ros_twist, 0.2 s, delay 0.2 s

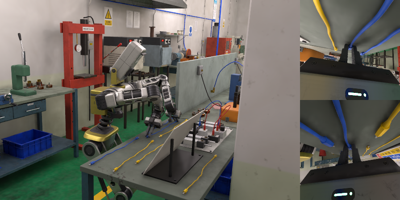R 276 -32 16, -11 -70 -70, 99 -16 0, 13. L 370 389 16, 16 69 -71, -98 22 0, 13. Base. Camera 840 -1784 672, -30 93 -22, 95 31 4

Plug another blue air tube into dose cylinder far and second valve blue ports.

right_twist: {linear: {x: 0.014, y: 0.015, z: 0.080}, angular: {x: 0.15, y: -0.06, z: -0.04}}
right_gripper: {position: 0.000}
left_twist: {linear: {x: 0.009, y: -0.008, z: 0.086}, angular: {x: -0.15, y: -0.08, z: 0.13}}
left_gripper: {position: 0.000}
cmd_vel: {linear: {x: 0.000, y: 0.000}, angular: {z: 0.00}}
